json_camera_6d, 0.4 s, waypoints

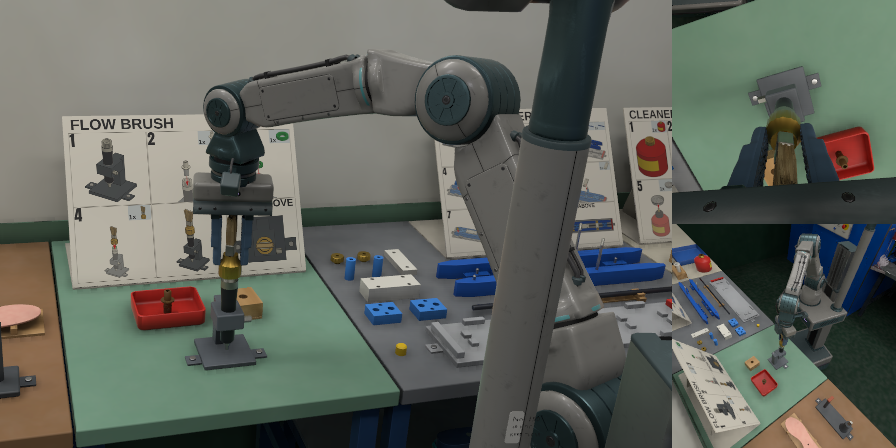R -154 46 1312, -8 92 39, -99 -2 -16, 28. Base. Camera 730, 8 -92 -38
{"arm": {"position": [-0.154, 0.046, 1.312], "rotation": [0.137, 0.394, -0.909, -0.987, -0.019, -0.157], "gripper": 0.028}, "base": [0.000, 0.000, 0.000]}

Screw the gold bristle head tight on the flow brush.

{"arm": {"position": [-0.155, 0.048, 1.310], "rotation": [-0.715, 0.216, -0.665, -0.695, -0.324, 0.642], "gripper": 0.000}, "base": [0.000, 0.000, 0.002]}
